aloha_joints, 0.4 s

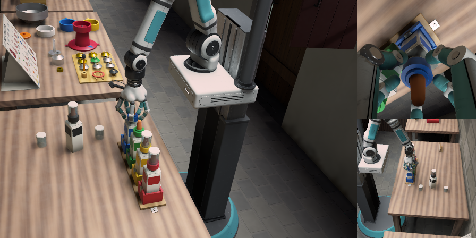R joints -15 14 142 0 24 -163, 372 84 185, 0 0 -100, -100 4 0, 50, tips 0 -33 147, 32 -10 147, 20 27 147, -19 27 147, -32 -10 146. Torso joints 771. Base. Camera 737 1358 1093, -34 -75 -56, -94 34 11
[-0.262, 0.246, 2.478, -0.002, 0.420, -2.838, 0.32, 0.000, -0.033, 0.147, 0.032, -0.010, 0.147, 0.020, 0.027, 0.147, -0.019, 0.027, 0.147, -0.032, -0.010, 0.146, 0.771, 0.000, 0.000, 0.000]

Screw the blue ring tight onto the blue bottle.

[-0.258, 0.243, 2.482, -0.002, 0.419, -2.839, 0.32, 0.000, -0.033, 0.147, 0.032, -0.010, 0.146, 0.020, 0.027, 0.147, -0.020, 0.027, 0.147, -0.032, -0.010, 0.147, 0.771, 0.000, 0.000, 0.000]
